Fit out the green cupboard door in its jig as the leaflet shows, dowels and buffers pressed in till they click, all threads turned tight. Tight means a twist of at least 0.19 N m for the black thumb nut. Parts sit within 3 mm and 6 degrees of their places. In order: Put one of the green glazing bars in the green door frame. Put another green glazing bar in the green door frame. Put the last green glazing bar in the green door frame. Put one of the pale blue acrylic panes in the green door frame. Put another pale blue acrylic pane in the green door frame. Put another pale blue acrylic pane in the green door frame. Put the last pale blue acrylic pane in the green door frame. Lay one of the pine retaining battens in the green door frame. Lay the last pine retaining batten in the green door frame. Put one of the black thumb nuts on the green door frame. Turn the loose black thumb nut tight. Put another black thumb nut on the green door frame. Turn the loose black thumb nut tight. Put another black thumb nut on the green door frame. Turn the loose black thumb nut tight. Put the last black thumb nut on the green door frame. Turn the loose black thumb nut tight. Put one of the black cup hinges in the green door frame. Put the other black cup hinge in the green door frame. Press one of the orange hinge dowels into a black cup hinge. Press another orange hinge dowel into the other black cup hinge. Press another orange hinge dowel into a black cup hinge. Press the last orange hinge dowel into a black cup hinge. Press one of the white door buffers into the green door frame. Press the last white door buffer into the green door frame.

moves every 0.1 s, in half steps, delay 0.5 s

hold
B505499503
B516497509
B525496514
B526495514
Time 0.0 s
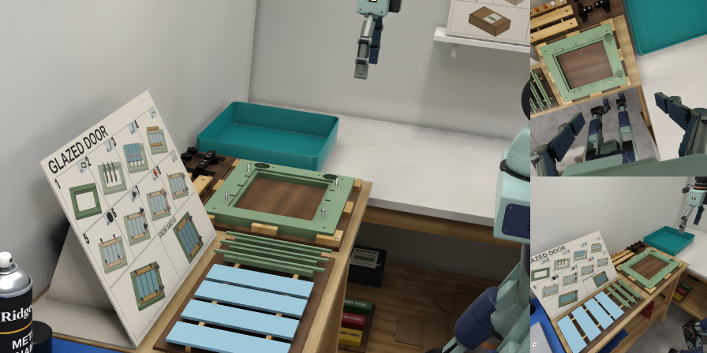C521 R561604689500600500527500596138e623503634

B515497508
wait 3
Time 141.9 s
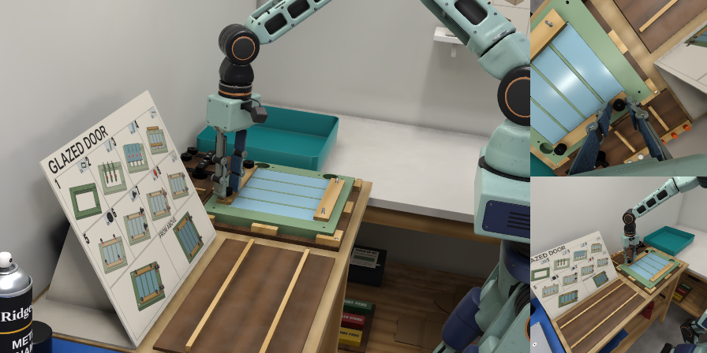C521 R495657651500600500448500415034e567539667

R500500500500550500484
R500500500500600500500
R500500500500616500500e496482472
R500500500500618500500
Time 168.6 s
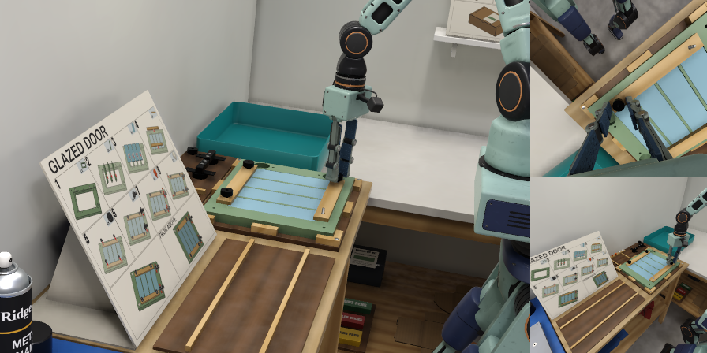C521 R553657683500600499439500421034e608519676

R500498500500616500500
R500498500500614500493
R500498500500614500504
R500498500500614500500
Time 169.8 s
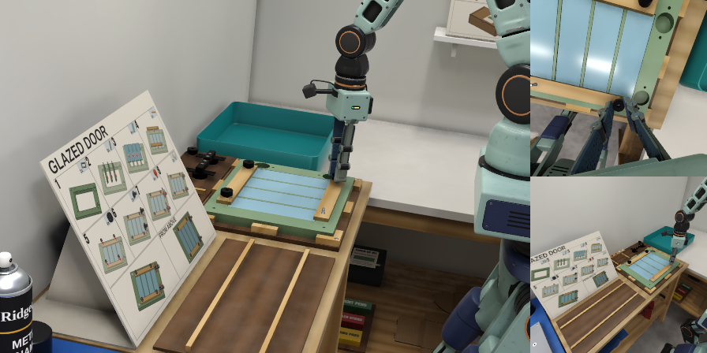C521 R553657683500600500484500599024e595514658

R500498500498612500500
R500498498500614500500
R500498498500614500500
R500498500500614500500
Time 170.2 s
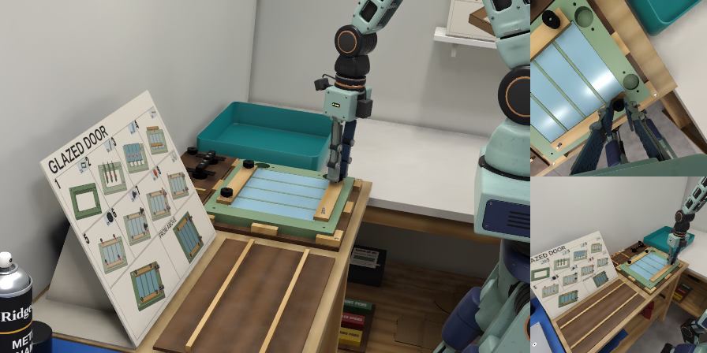C521 R553657683500600500566500575024e591514653

R500498500500614500500
R500498500500614500500
R500498498500614500500
R500498498500614500500
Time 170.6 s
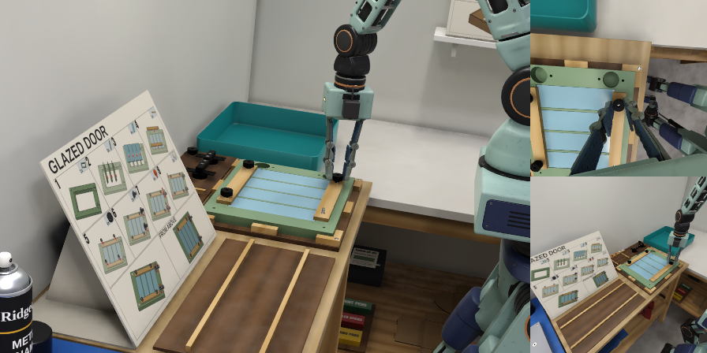C521 R553657683500600499600500499024e587514647

R498498500500596500510e487506480
R498498500500516500500
R502500500500428500500
R502500500500388500500
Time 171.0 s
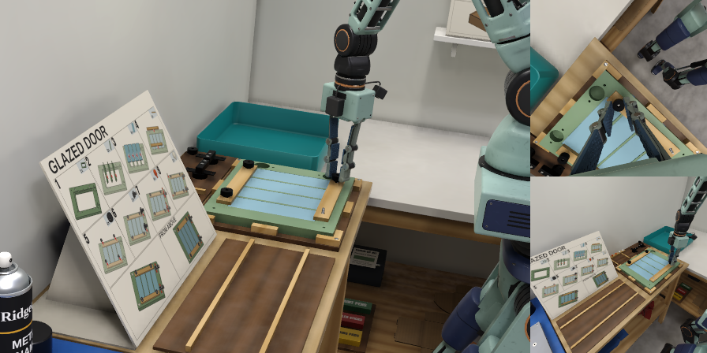C521 R553657683500600499563499423024e582515641

R502500500500384500500
R500500500500384500500
R500500500500382500500
R500500500500384500500
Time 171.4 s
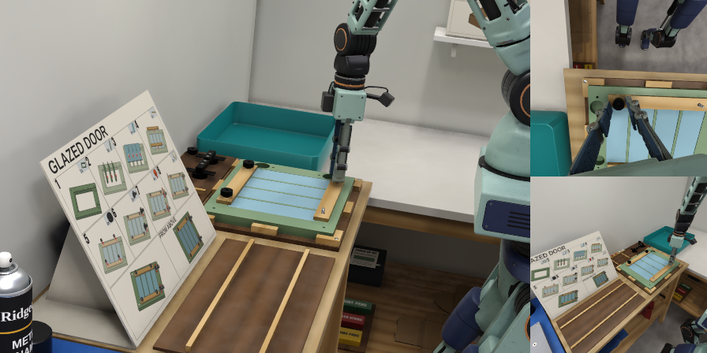C521 R552657683500600500513500401034e579517638

R500500500500384500500
R500500500500382500500
R500500500500384500500
R500500500500384500500
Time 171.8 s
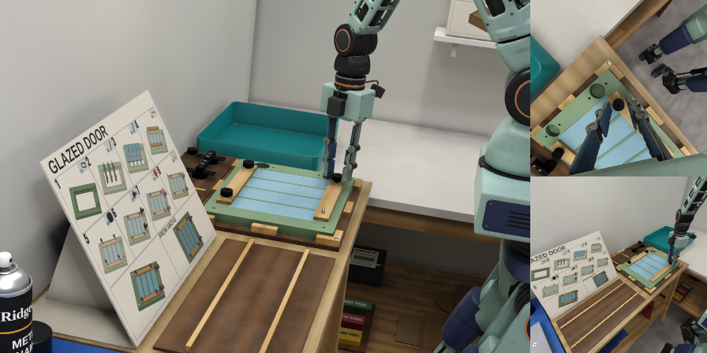C521 R553657683500600499584500446034e584515644

R500500500500384500500
R500500500500384500500
R500500500500384500500
R502500500500382500500
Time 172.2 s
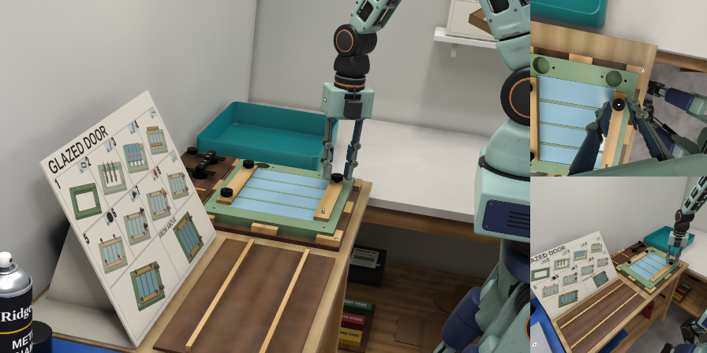C521 R553657683500600499595500532034e589514650

R502500500500382500500
R500500500500384500500
R500500500500384500500
R500500500500384500500
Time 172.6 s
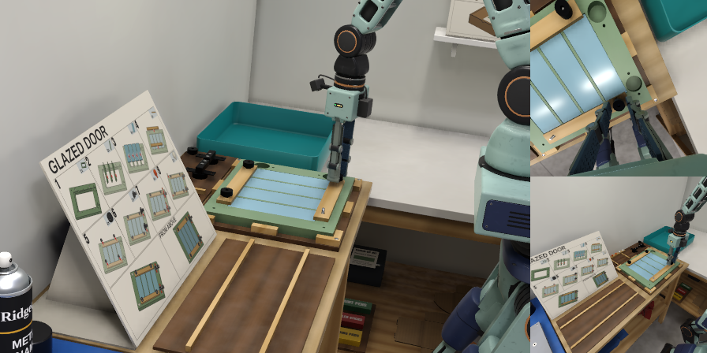C521 R553657683500600500535500594034e593514655

R500502500500382500500
R500502500500384500500
R500500500500384500500
R502500500500384500500
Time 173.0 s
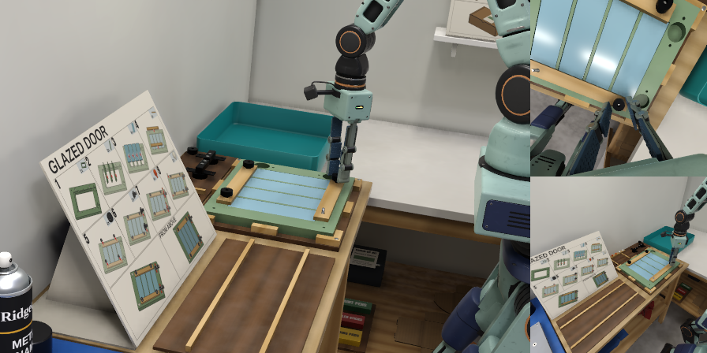C521 R553657683500600500448500586034e597514661

R500500500500382500500
R500500500500384500500
R500502500500394500500
R500500500500434500500
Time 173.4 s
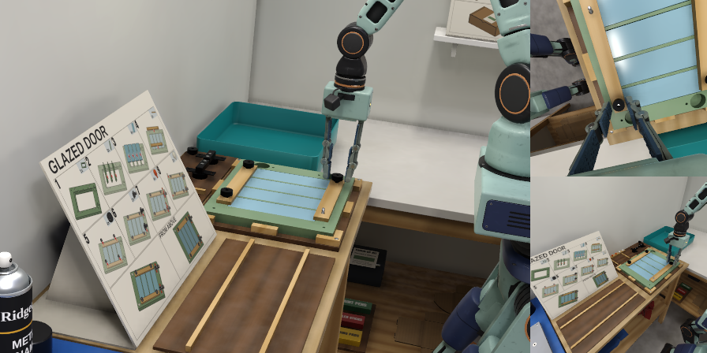C521 R553657683500600500401500513034e602515667

R500500500498476500500
hold
hold
R500500498500550500484
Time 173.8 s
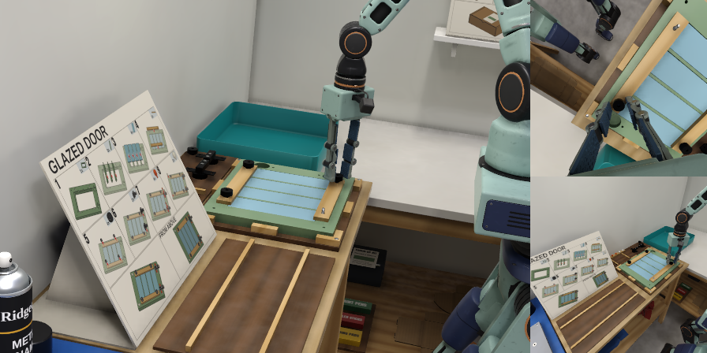C521 R553657683500600500427500431034e607518674

R500500498500600500500
R500500500500618500500
R500500500500616500500
R500500500500616500500
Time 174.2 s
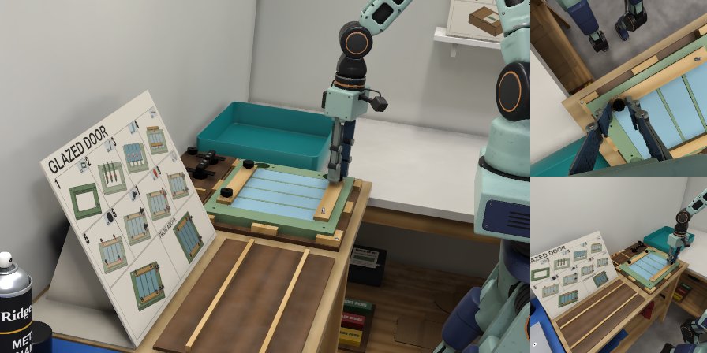C521 R553657683500600499451499413034e609519677

R500500500500616500495
R500500502500616498500
R500500502500618498500
R500498502500616500500
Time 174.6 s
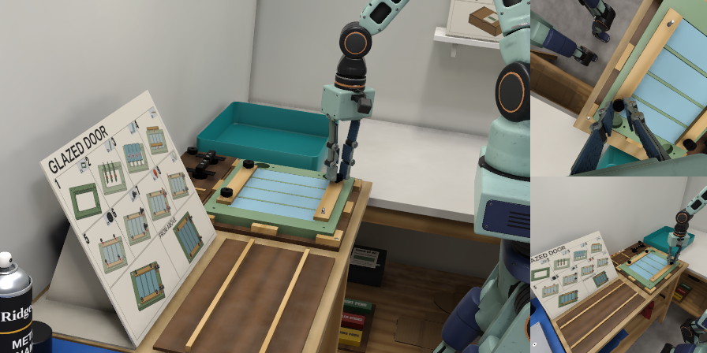C521 R553657683500600499410499455023e605517672

R500498502500616500500
R500498500500618498500
R500498500500616498500
R502498500500616500500
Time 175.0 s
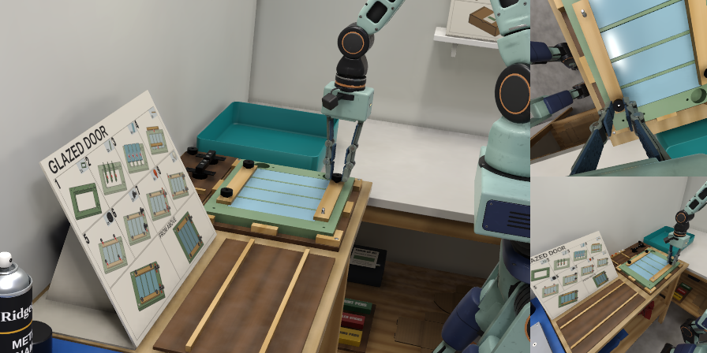C521 R553657683500600499409500542022e600515665

R502498500500616500500
R500498500498616500500
R500498500498616500500
R500498500500618500500
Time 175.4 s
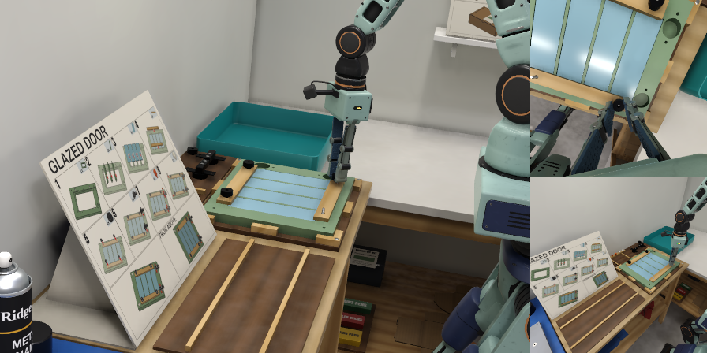C521 R553657683500600500476500597022e596514659

R500498500500618500500
R500498500500616500500
R498498500500614500500
R498498500500616500500e485502478
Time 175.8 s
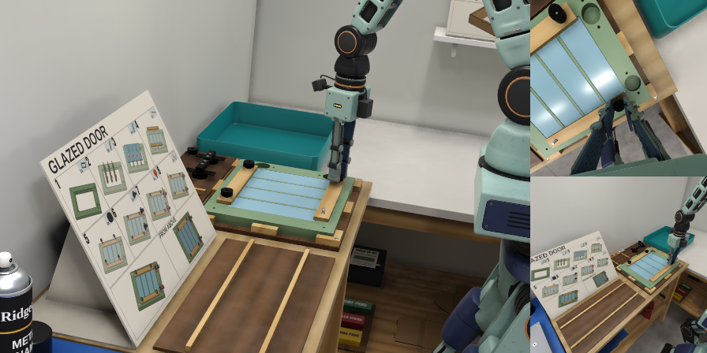C521 R553657683500600500560500580022e591514653

R498498498500618500500
R500498498500618500500
R500498498500618500500
R498498498500616502500
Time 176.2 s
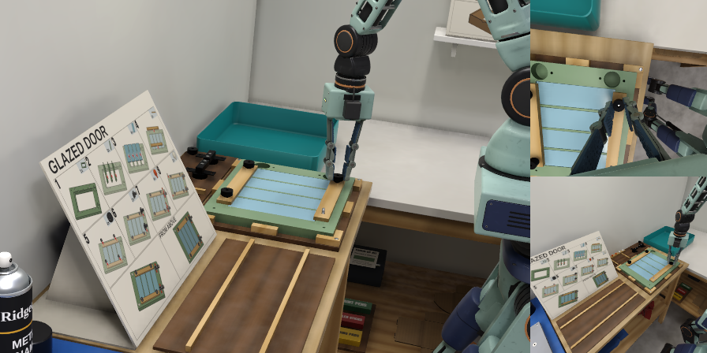C521 R553657683500600500600500503022e587514647

R498498500500600502511
R498498500500516500500
R498498500500430500500
R502500500500390500500
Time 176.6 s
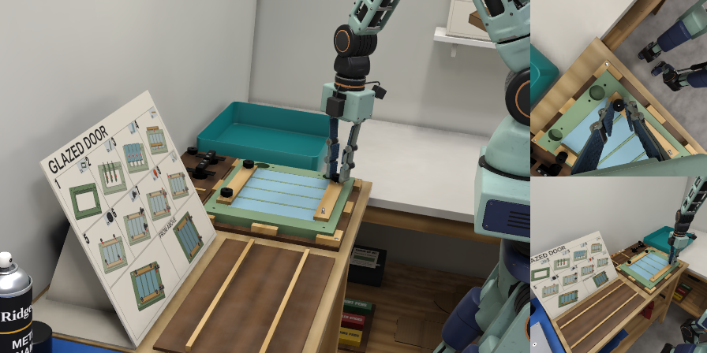C521 R553657683500600500565500424022e582515642

R502500500500382500500
R502500500500382500500
R500500500500384500500
R500500500500384500500
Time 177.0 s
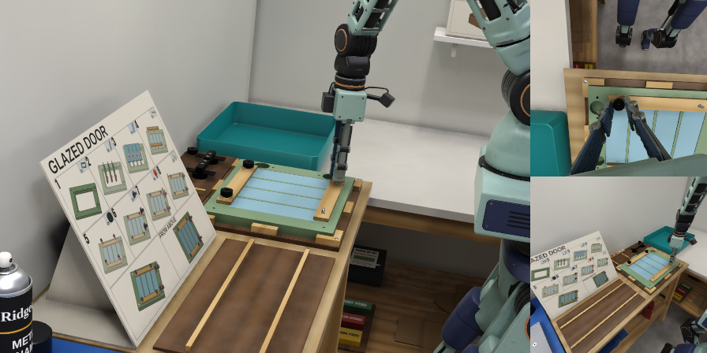C521 R552657683500600500514500401030e579517637

R500500500500384500500
R500500500500382500500
R500500500500384500500
R500500500500382500500
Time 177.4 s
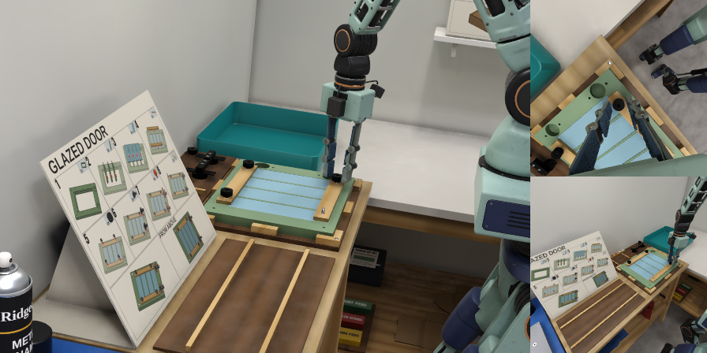C521 R553657683500600500584500446034e584515644

R500500500500384500500
R500500500500384500500
R500500500500386500500
R502500500500384500500
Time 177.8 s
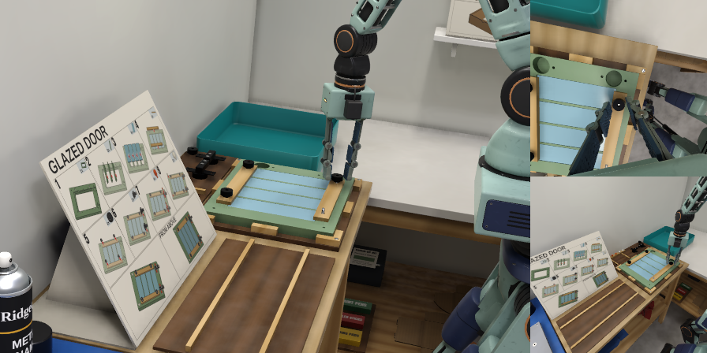C521 R553657683500600500595500532034e589514650

R502500500500384500500
R500500500500384500500
R500502500500384500500
R500502500500384500500
